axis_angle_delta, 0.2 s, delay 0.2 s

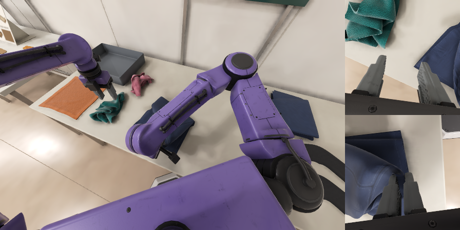R 286 -20 922, 19 -17 -97, -72 64 -26, 11. L 548 154 1012, 0 0 -100, -34 -94 0, 51. Base. Head -17 57. Camera 117 -20 1415, 52 -16 -84, -29 -96 0

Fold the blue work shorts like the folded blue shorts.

right position: -1.3 1.0 -5.6; rotation: 0.28 -0.06 -0.96 0.9; gripper: 0.7
left position: 0.0 0.0 0.0
base: 0.0 0.0 0.0
